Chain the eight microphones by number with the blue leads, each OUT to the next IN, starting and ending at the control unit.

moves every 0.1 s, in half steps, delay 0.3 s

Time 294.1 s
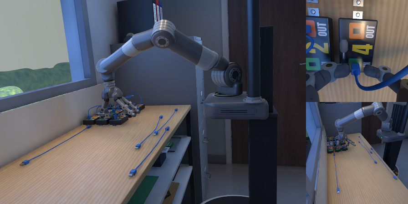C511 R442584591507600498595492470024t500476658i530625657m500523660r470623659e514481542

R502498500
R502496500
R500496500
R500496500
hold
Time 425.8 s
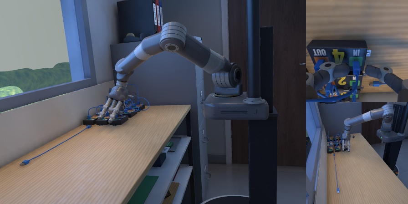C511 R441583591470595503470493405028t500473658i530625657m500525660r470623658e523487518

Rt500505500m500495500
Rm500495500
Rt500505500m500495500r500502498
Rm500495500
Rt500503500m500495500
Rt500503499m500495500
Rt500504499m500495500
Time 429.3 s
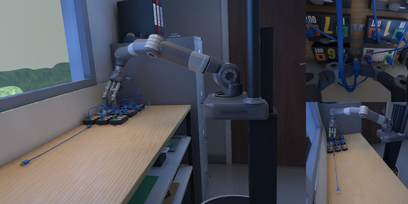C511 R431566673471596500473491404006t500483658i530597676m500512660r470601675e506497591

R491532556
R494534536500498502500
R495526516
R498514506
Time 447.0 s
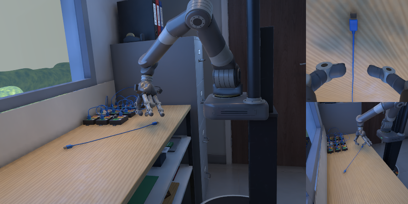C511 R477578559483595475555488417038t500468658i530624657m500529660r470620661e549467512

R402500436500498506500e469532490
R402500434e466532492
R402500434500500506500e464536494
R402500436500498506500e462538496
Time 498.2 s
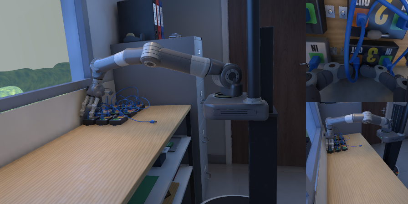C511 R406580620477597499474493404018t500478657i530604672m500519660r470599674e500502561

R541450481500460502500i500506495r500510492
R558464474500444500500t500499500i500504496
R572480468500432502500e530452474
R580492465500424502500i500503497e530456474
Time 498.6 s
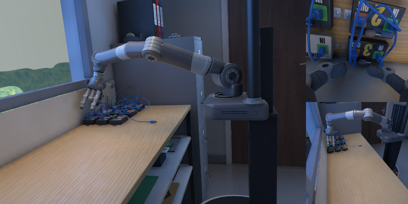C511 R411567617476597495494493400037t500469658i530622659m500529660r470622659e505492559

R582498465498420502500i500503497e529460484
R584500463498418502500
R584502463498418500500
R582502463498418500500i500503497
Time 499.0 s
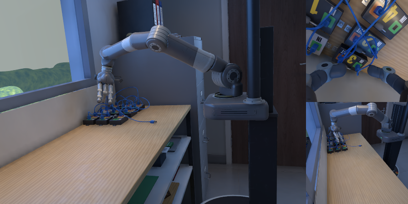C511 R428564610480596482548494413038t500468658i530621660m500530660r470624657e512482553

R582502465496418500500
R584502465496420498500i500503497
R584500463496420498500i500503497e519482477
R582500463496418498500i500503497
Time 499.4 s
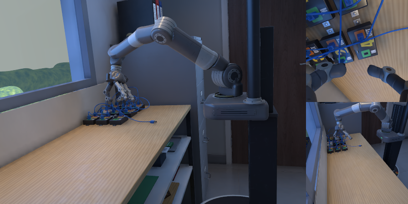C511 R445564602491596473587495451038t500468658i530620661m500530660r470624657e518474551

R582502463496416498500i500503497
R584502465496418498500i500503497
R582510465498420496500
R578526465498422496500e527498448
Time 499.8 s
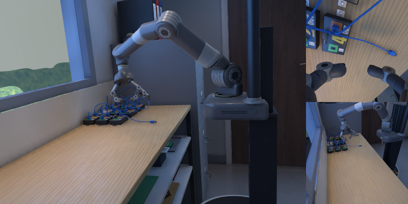C511 R466564593511595471598495520038t500468658i530617663m500530660r470624657e523470544

R572548468498428496500e519510445
R564566472498436496500i500506495e511518447
R547570479500452496500
R533566486500468498500
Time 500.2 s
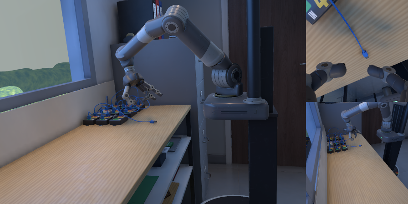C511 R481568586525594479575495566038t500468658i530616665m500530660r470624657e530469534

R519546491500482500500i500505496
R508526497500492500500i500505496
R504510498i500505496
R500504500i500504496
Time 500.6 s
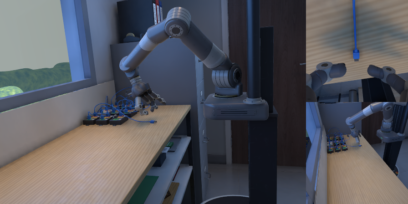C511 R491584582532594488548494587038t500468658i530619662m500530660r470624657e529473527

R500500500502500500500
hold
hold
R500510502500498500500t500504500m500496500
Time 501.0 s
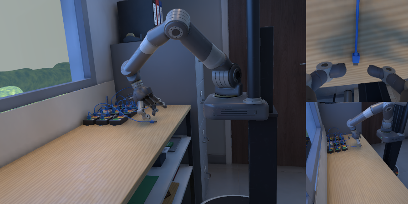C511 R492585582533594489547494588038t500468658i530623658m500530660r470624657e529474526

R500522502t500505500m500495500
R500530500500496500500t500505500m500495500
R502532500m500495500
R502524500t500503500m500495500
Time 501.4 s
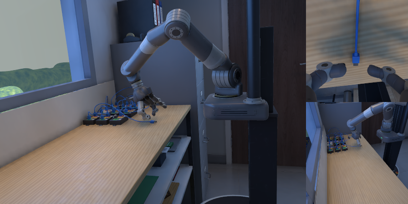C511 R492587582533594489546494588035t500470658i530624657m500528660r470624657e528475526

R500514500m500495500
R500506500t500503500m500495500
R500504502500500500500t500503500m500495500
Rt500504501m500495500
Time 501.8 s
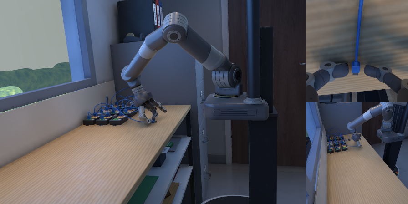C511 R492592582533594490545494589025t500474658i530624657m500522660r470624657e526477525

Rm500495500
Rt500504501m500495500
Rt500501500m500499499
Rt500507496i500497503m500487492r500497502
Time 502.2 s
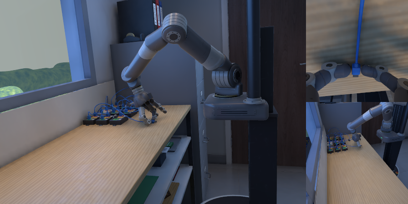C511 R492593582533594490545494589016t500477657i530624657m500516660r470624657e525477525

Rt500515491i500493506m500475482r500493506
R500500500t500521487i500493506m500468475r500492506
R500492500t500520489i500492506m500469477r500492506
R498484500t500519490i500492506m500470479r500492506
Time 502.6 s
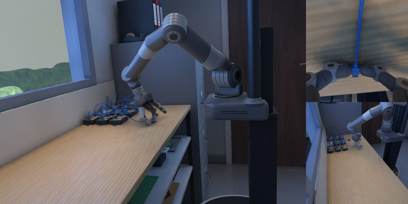C511 R492593582533594490545494589011t500479657i530623658m500513659r470622659e525478525

R490472501502508506500t500518490i500492506r500492505e512488497
R476462504505520510500t500515492i500492505m500474483r500492505
R458454505511534519500t500511494i500492505m500478487r500492505
R439450508518546525500t500511495i500492505m500480488r500492505
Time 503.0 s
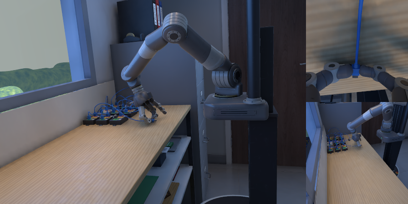C511 R491590582531595490547494588009t500481656i530614666m500513660r470611667e527476525

R427452511526554528500t500513493i500492505m500476485r500492505
R421456511532558528500t500515492i500492505m500473482r500491504
R425464509536556528500t500517490i500492504m500471479r500493503
R433474508542550527500t500519489m500468476r500495502
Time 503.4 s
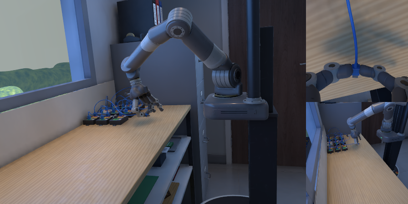C511 R480580584515599494570494571009t500481657i530605671m500513660r470603672e533472522

R443486506547542523500t500520488m500467475e512588407
R452496505551536519500i500497501e508610404
R456500505553532513500
R460502505553530511500
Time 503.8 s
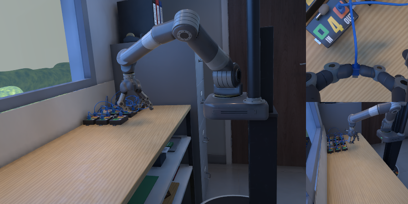C511 R464573587498598521594495535009t500481656i530597676m500513660r470595676e537484505

R460504505556530508500
R457502507556532504500
R457504507556534500500
R459506509556534496500
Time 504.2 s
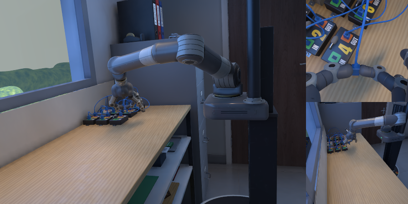C511 R453572589500578562600496505009t500481657i530594676m500513660r470594676e535512491

R463506508550530495500
R469506508540524495500
R482506507526516494500
R490508505514508495500
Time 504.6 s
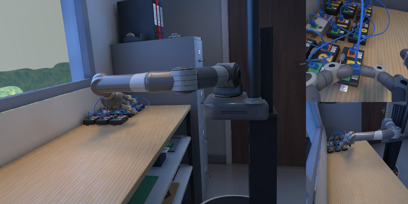C511 R444572590520548586598497478009t500481657i530594676m500513660r470594676e523537497

R498504502506504498500t500519489m500468476
Rt500516491i500497501m500472480r500497502
R500500502t500513494i500492503m500476485r500492503
Rt500509496i500493503m500481489r500493503
